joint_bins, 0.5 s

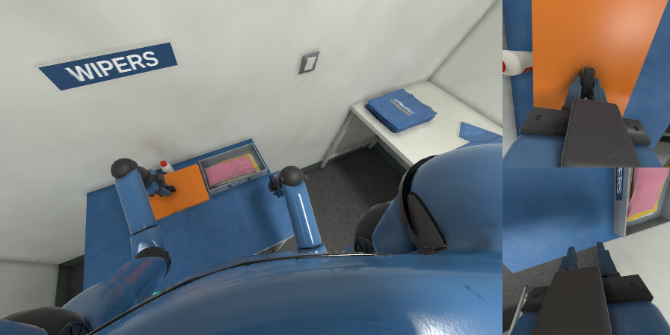R joints 2 -13 124 3 -93 -99, 411 -214 113, 31 4 -95, 94 13 31, 40. L joints 11 16 92 15 -108 -88, 526 244 112, 3 -25 -97, -99 -14 0, 22. Torso joints 742. Base. Head -16 58. Camera 96 -18 853, 51 -14 -85, -27 -96 0

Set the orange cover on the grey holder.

128 128 128 128 128 128 108 76 133 122 126 141 177 0 128 128 128 128 128 128
